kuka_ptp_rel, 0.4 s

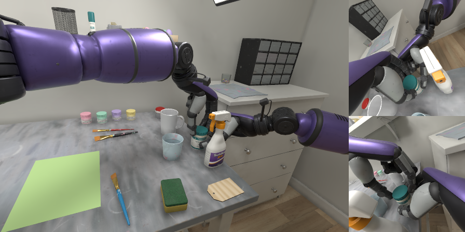R joints 39 42 -51 105 41 -32 81, 806 -101 42, 10 83 -55, 99 -12 0, 35, tips 28 40 218, 27 124 219, 11 79 109, -18 74 98, -39 73 89. L joints 85 15 -85 80 83 -54 -6, 811 -91 96, 1 1 -100, -37 93 1, 57, tips 30 -40 218, 42 -125 219, 10 -121 219, -17 -75 98, -39 -74 89. Torso joints 404. Camera 235 287 435, 84 -37 -39, -38 -92 6

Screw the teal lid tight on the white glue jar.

R: GRIP(20.0)
R: SET_thumb({thumb_x 1.1, thumb_y 0.7, thumb_z -0.6})
R: SET_index({index_x -0.4, index_y 1.3, index_z 0.5})
R: SET_ring({ring_x -0.4, ring_y 1.2, ring_z -0.8})
L: PTP_REL {A1 -2.24, A2 -3.94, A3 5.11, A4 -10.53, A5 12.64, A6 -8.18, A7 -30.31}
L: GRIP(42.0)
L: SET_thumb({thumb_x -1.4, thumb_y -0.2, thumb_z -0.6})
L: SET_middle({middle_x 0.5, middle_y -1.0, middle_z 0.1})
